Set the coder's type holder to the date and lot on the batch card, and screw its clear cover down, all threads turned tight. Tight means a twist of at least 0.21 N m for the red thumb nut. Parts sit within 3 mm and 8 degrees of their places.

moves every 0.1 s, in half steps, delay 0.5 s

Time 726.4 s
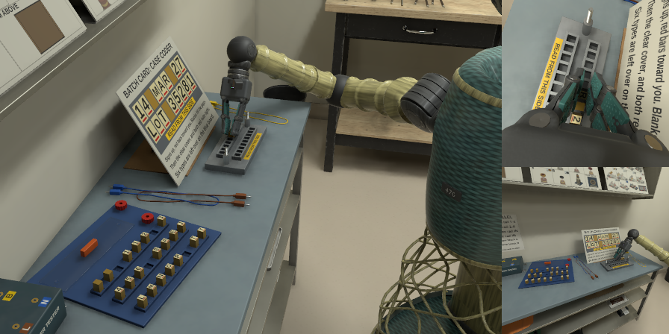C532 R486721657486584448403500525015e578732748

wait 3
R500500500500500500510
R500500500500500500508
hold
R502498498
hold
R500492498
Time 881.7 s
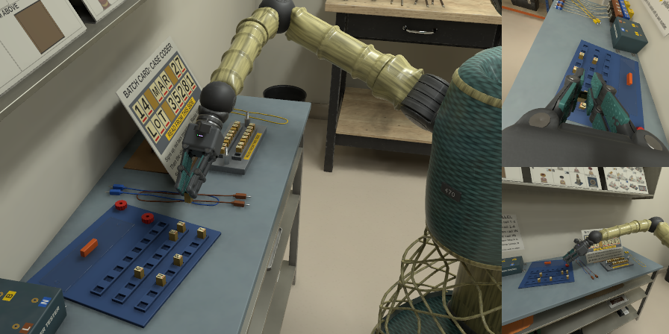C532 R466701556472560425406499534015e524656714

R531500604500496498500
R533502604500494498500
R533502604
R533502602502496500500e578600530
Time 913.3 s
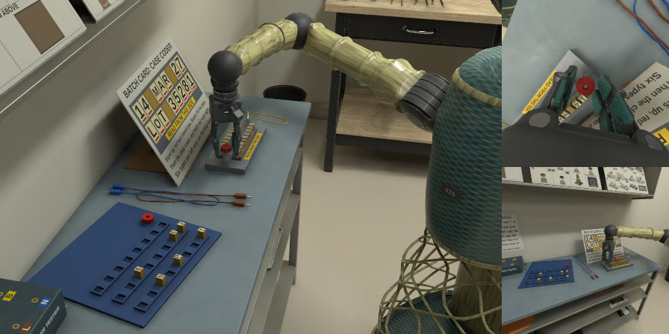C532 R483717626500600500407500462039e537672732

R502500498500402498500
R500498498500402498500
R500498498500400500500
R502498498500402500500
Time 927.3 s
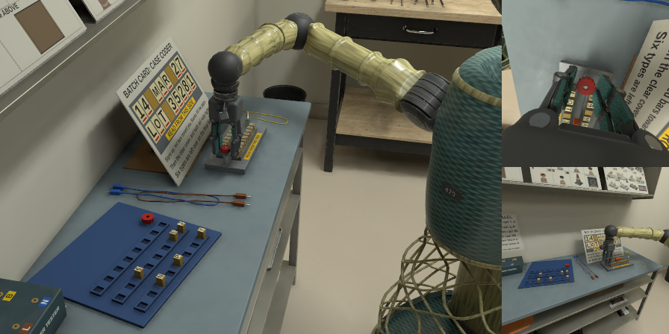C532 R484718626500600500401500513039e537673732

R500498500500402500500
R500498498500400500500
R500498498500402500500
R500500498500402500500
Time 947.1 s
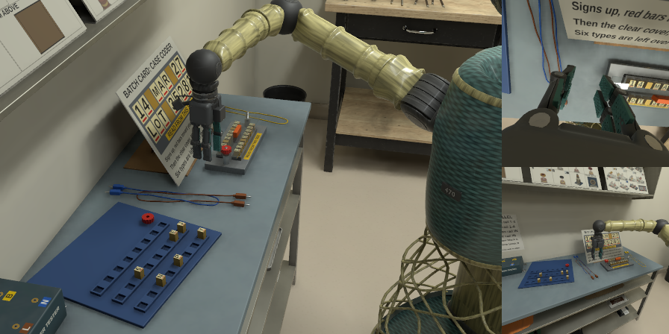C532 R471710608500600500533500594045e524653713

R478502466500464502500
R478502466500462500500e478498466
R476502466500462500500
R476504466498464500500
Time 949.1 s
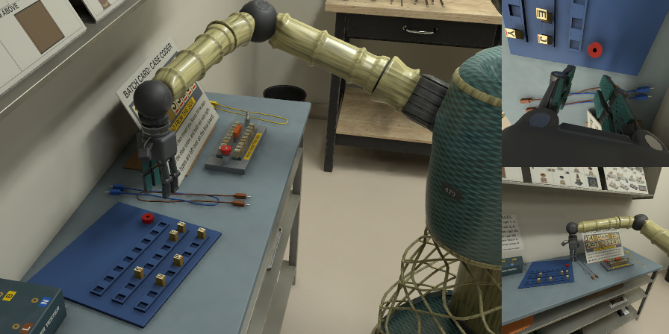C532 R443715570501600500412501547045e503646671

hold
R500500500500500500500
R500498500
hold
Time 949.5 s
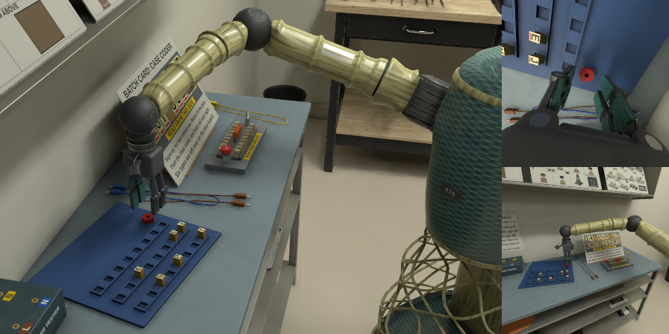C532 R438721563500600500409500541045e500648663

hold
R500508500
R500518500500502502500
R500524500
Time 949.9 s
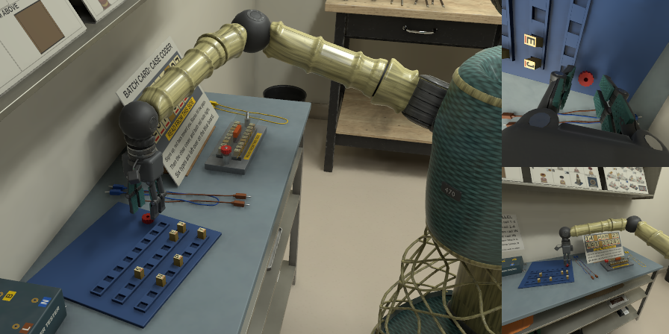C532 R438722563500600500409500541045e500649663

R500522500
R502518500
R502510500
R502504500
hold
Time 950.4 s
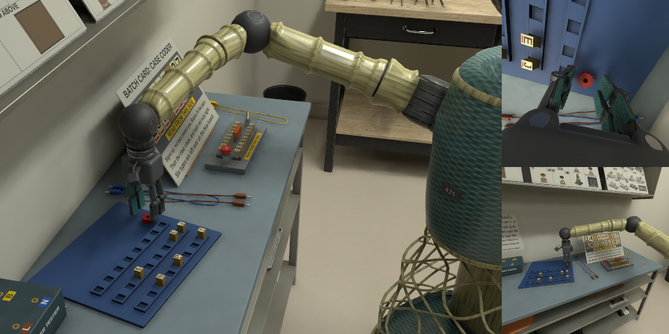C532 R437725563500600500409500542045e500650663

R502500500500500500460
R500500500500500500460
R500500500500500500460
R500500498500500500473
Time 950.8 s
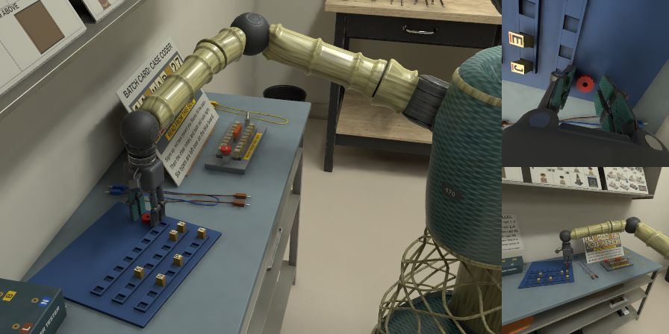C532 R437728563499600500409500542045e500651663

hold
hold
R502494500
R502484500
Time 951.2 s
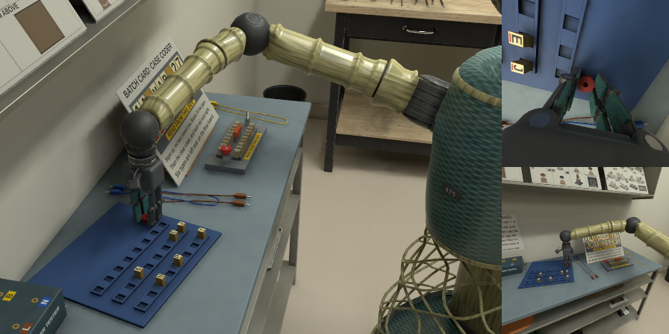C532 R437728563500600500409500542026e500651663

R502466502
R504448506
R512440522e512486526
R524444542
R532460566
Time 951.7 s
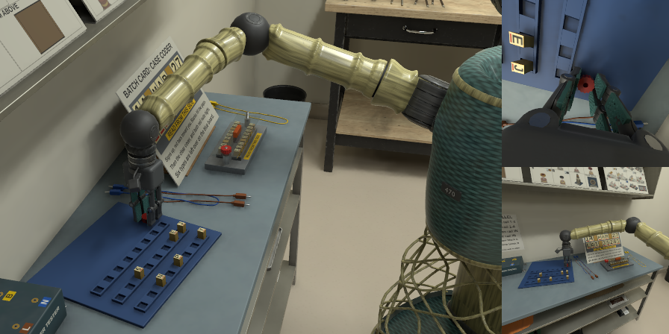C532 R437727563500600500409500542026e500650664

R540476582500498498500
R546486592502496498500
R550490598502494498500
R550492596
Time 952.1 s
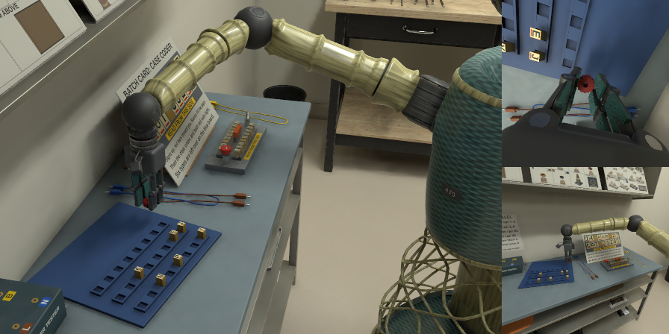C532 R440715568499600499409499542026e503647670

R550492596502496498500
R547492596502494498500
R547492596500494498500
R549492596500494498500
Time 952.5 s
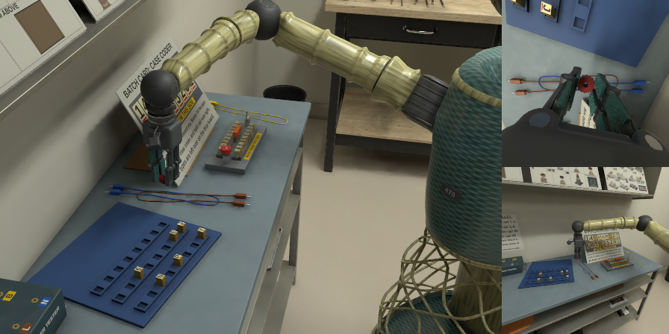C532 R450711587499600499408499540026e511649691

R550492596502494500500
R548492596
R548494596502496498500
R548494596502494498500
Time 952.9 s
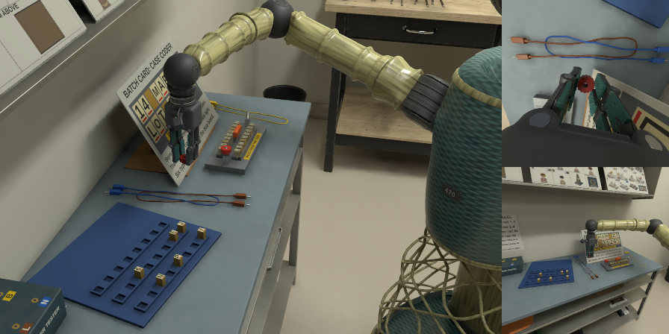C532 R460710609499600499407500536026e522657712

R550494596502494498500
R550492596502496498500
R548492594502496498500
R542494582502496498500
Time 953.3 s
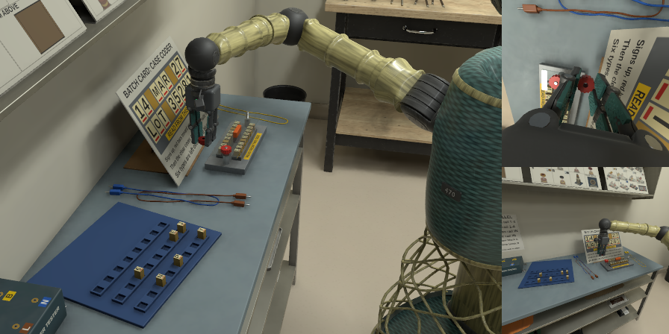C532 R471708630499600499405499533026e535671730

R530496556502496498500e536542520
R520496538
R518496530504498498500
R518496530502498500500
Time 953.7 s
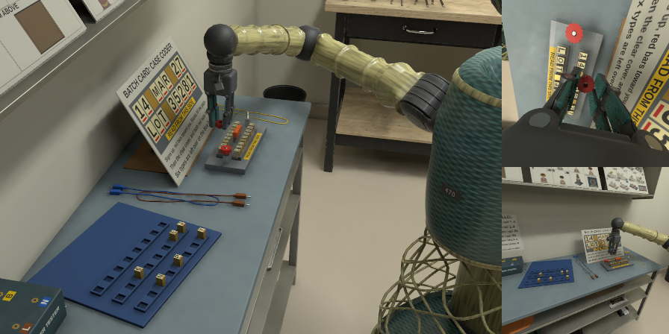C532 R482707651499600498404499529026e549691742

R518496530e530510516
R520498534500498500500e536500518
R524500542e548502524
R526500546500498500500e550502522
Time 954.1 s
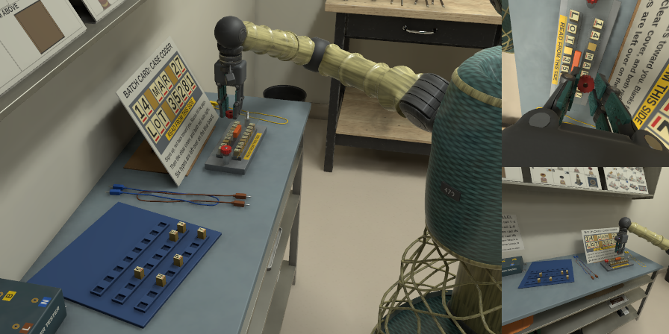C532 R487706662500600499404500527026e556699746

R524502544e546504520
R522508546e548506520
R522516546e546510516
R516516528e538504514
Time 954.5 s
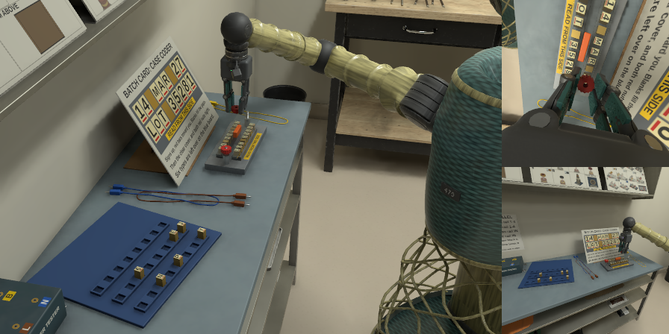C532 R491706670499600499403499526026e564701750

R508516510e522496508
hold
R502500496
hold
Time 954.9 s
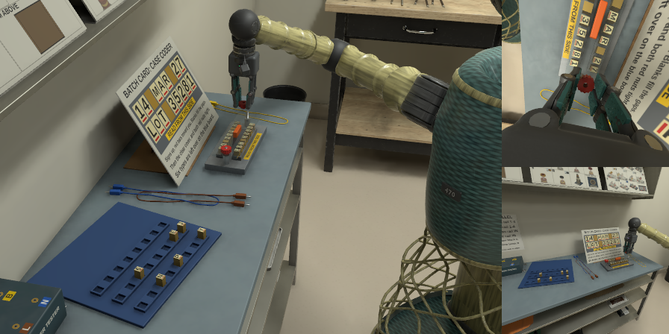C532 R496708680499600499403500525026e575702754

hold
hold
hold
hold
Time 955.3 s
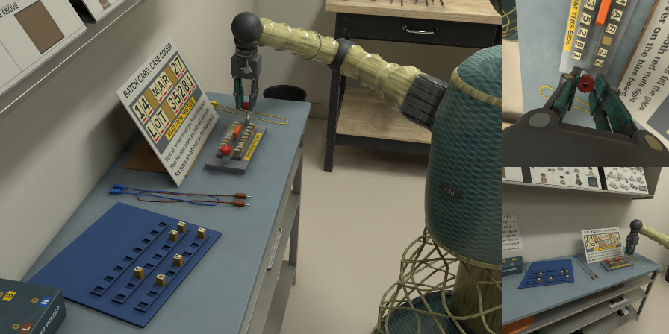C532 R497710682499600499403500525026e578702755

hold
hold
hold
hold
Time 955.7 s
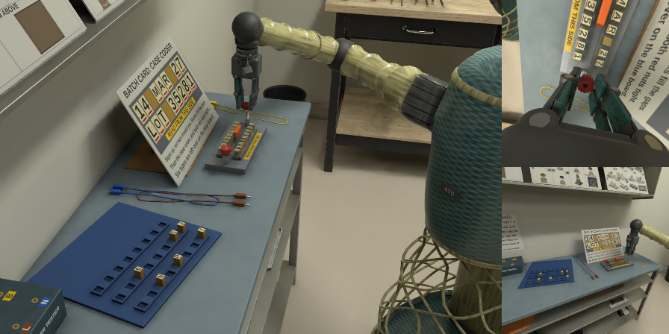C532 R497710681499600499403499525026e578702755

R498500502
R500500500
hold
hold
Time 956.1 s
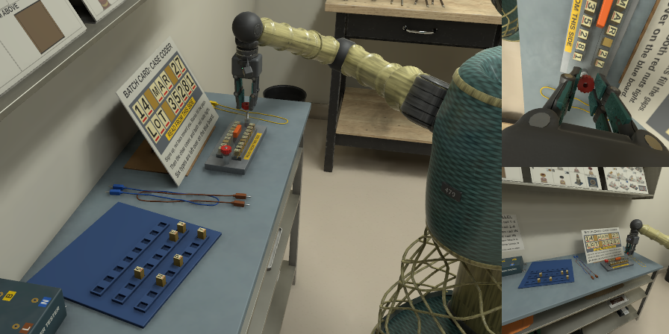C532 R497710681499600499403499525026e578702755

hold
R504500496
R506502496502500498500
R508506498e508492504
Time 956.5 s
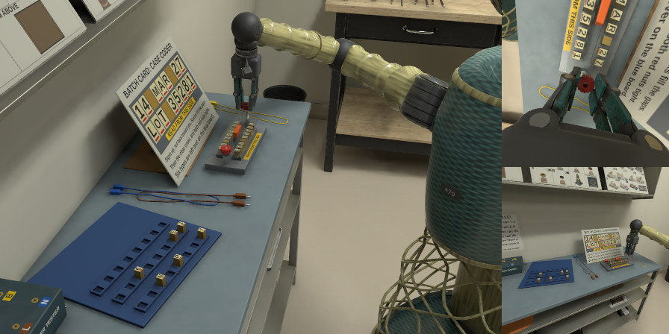C532 R497711682499600499403500525026e578702755

R506508498e510490504
R504508498e512492506
R502510500e510490504
R500510500e512488506
R500512500e512488506
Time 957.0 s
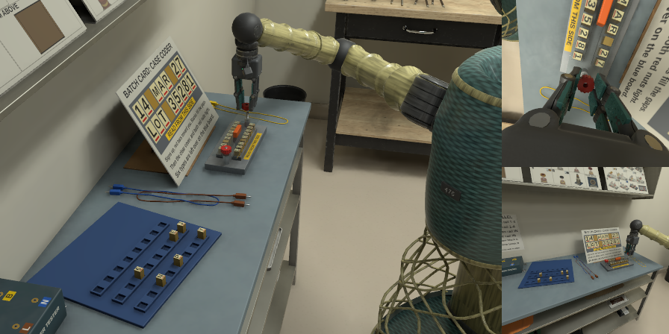C532 R498711682500600500403500525026e578701756

R502512500e510490504
R502510498e506494502
R502508498e508496504
R502510498
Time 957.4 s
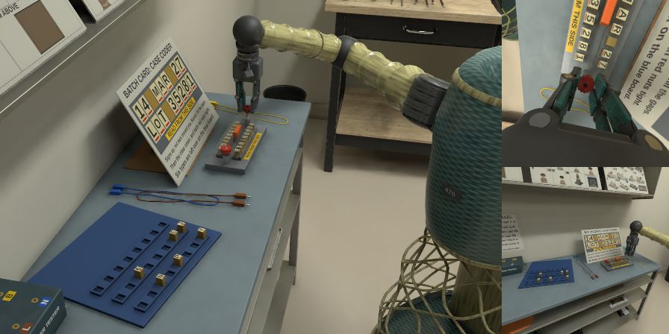C532 R498713681500600500403500525026e581699757

R502498498
hold
R502498500
hold
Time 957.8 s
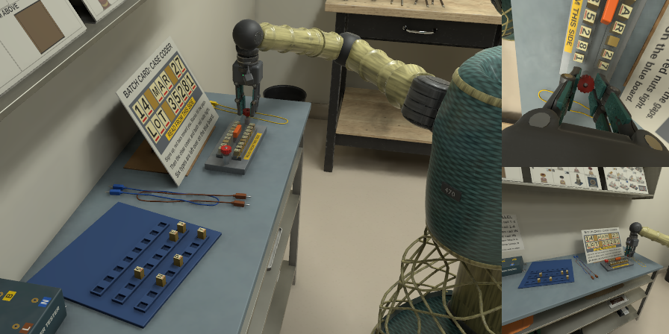C532 R498716682500600500403500525026e582697757

hold
hold
R502498500500542500500
R502498500500586500500
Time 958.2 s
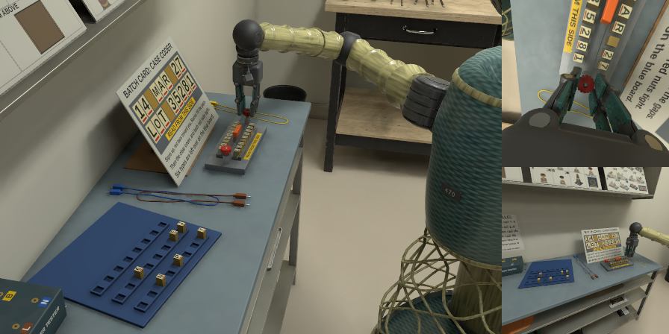C532 R498716681500600500403500525025e582697757

R502498500500600500500
R502498500500602500500
R500498500500602500500
R500498500500602500500e500494500
R500498500500602500500
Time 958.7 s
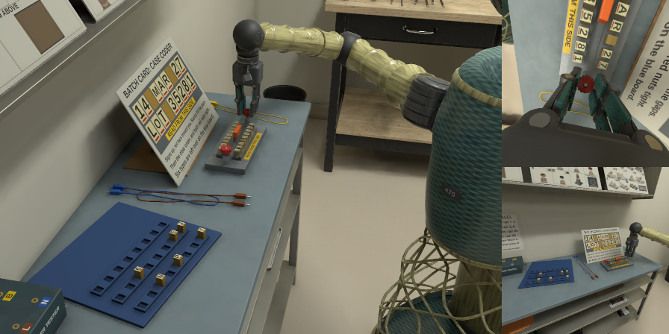C532 R498716681500600500411500546025e582697757

R500498500502602500500
R500498502502602500500
R500498502500602500500e502490500
R500498502502604500500
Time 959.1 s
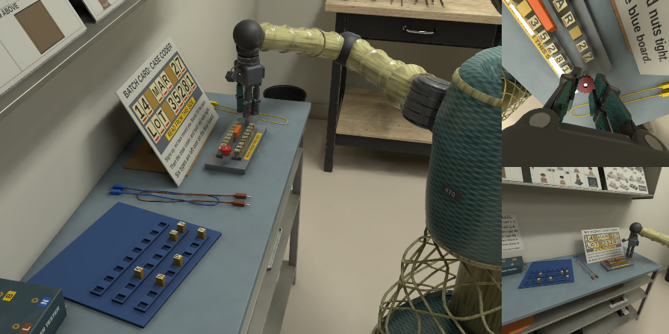C532 R498716681500600500468500595025e582697757

R500498502502602500500
R500498502502602500500
R500498504502602500500
R500498504502602500500
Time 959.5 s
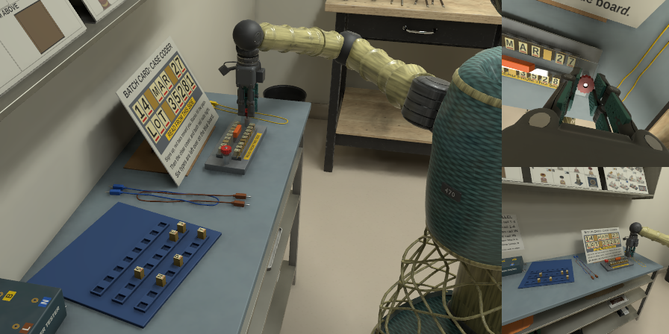C532 R498716681500600499544500590025e582696758

R500498504502602500500
R502498504502590500514e504492502
R502498504502550500500
R502498502502516498500
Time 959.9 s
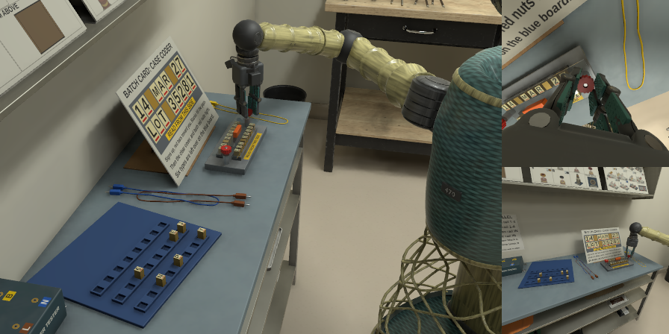C532 R498716681500600499594500534025e582695758

hold
R500500498
R500506500
R500510500500488502500
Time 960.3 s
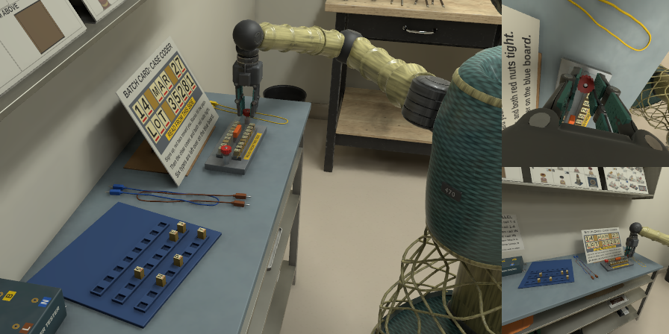C532 R498716682500600499594500467037e583694758

R500506498500450500500
R502500498500416500500
R502498498500402500500
R502498498500400500500
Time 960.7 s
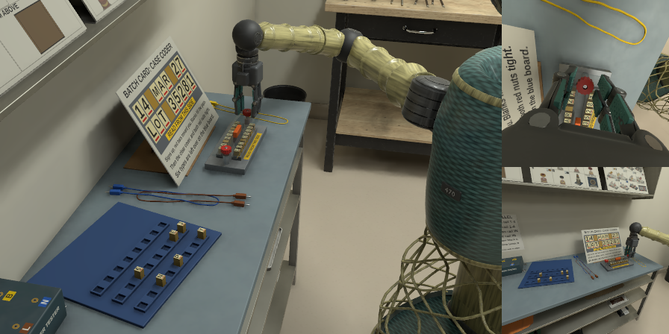C532 R498716682500600500593500464039e583694758

R500498498500400500500e502498502
R500500498500402500500
R502500498500402500500
R502498498500400500500
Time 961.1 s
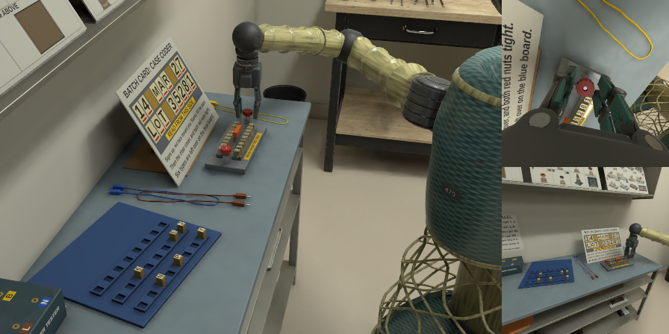C532 R498717682500600500600500508039e583695758

R502498500500400500500
R502498500500402500500
R502498500500402498500e502498502
R500500498500402498500
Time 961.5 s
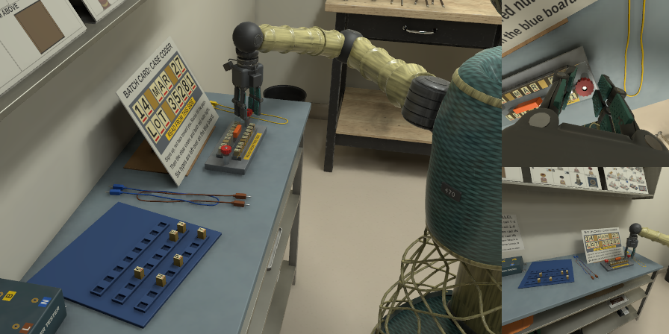C532 R498717681500600500567500575039e583696758

R500500498500402500500
R500498498500400500500
R502498500500402500500
R500498500498400500500e502500500
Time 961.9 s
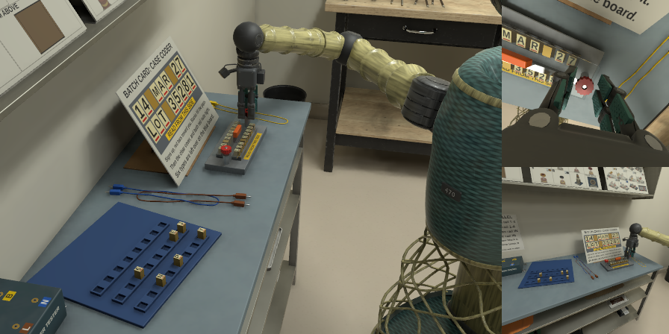C532 R498717682500600500496500600039e583696758

R500498500498402500500
R502500500500402500500
R502500498500402500500
R500498498500400500500
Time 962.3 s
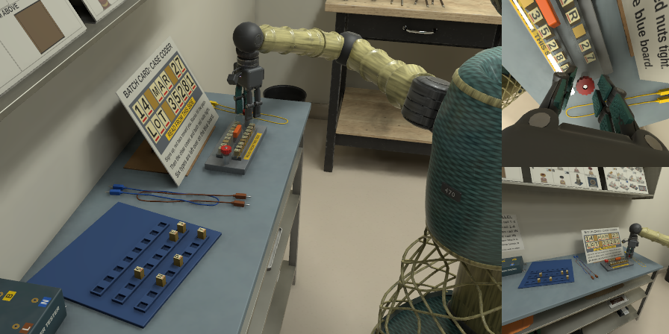C532 R498717681500600500428500570039e582697757

R500498500500400500500e500494500
R500498500500402500500
R502498498500400500500
R500500498500400500500
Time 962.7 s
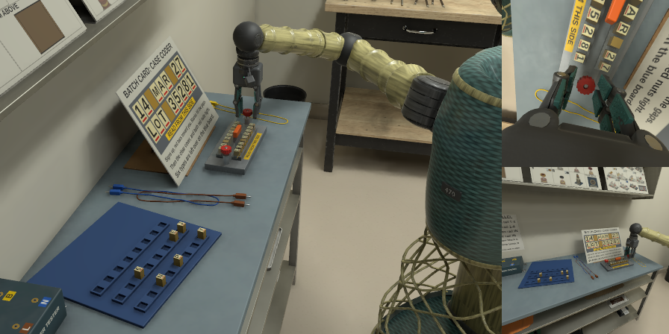C532 R498717682500600500400500502039e583698757

R500500498500402500500
R500498500500402500500
R500498500500402500500
R502500498500400500500e500498500
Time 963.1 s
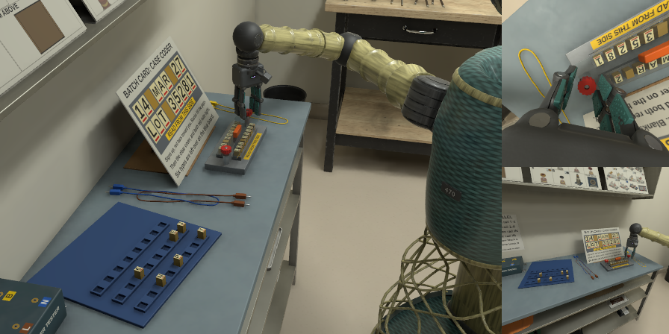C532 R498717682500600500427500432039e583698757

R502498498500428500500
R502498500502470500500
hold
R500500498500500500500
